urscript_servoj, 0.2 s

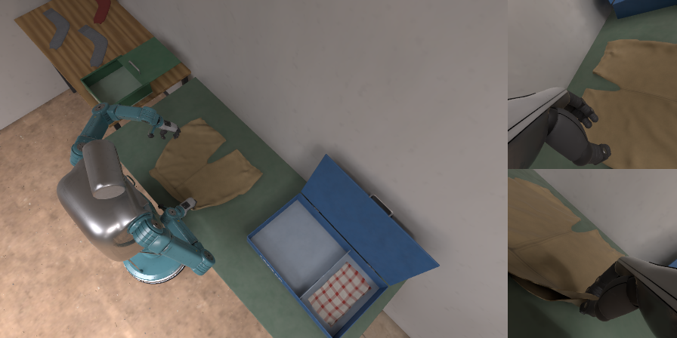R joints 29 47 -86 137 -19 -87 89, 301 -138 35, 14 5 -99, 99 0 14, 0, tips 15 37 125, 21 51 126, 8 50 125. L joints 64 46 -51 120 63 -92 34, 443 176 226, -18 9 -98, -87 45 21, 40, tips 15 -19 124, 21 -74 125, 4 -74 125. Torso joints 340. Base. Camera 101 -729 1827, 31 27 -91, 72 -69 4
servoj([0.5023, 0.8225, -1.5006, 2.3992, -0.3302, -1.5157, 1.5556]) # right
rq_move(255) # right
set_thumb([0.015, 0.037, 0.125]) # right
set_index([0.021, 0.051, 0.126]) # right
set_middle([0.008, 0.050, 0.125]) # right
servoj([1.1208, 0.7952, -0.8987, 2.0995, 1.0944, -1.6143, 0.5993]) # left
rq_move(148) # left
set_thumb([0.015, -0.019, 0.124]) # left
set_index([0.021, -0.074, 0.125]) # left
set_middle([0.004, -0.074, 0.125]) # left
set_torso([0.340])
set_base([0.000, 0.000, 0.0000])

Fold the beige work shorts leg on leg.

servoj([0.5015, 0.8220, -1.5009, 2.3970, -0.3299, -1.5141, 1.5563]) # right
set_thumb([0.019, 0.071, 0.109]) # right
set_index([0.019, 0.028, 0.115]) # right
set_middle([0.005, 0.040, 0.119]) # right
servoj([1.1229, 0.7817, -0.9055, 2.0888, 1.0840, -1.6105, 0.5961]) # left
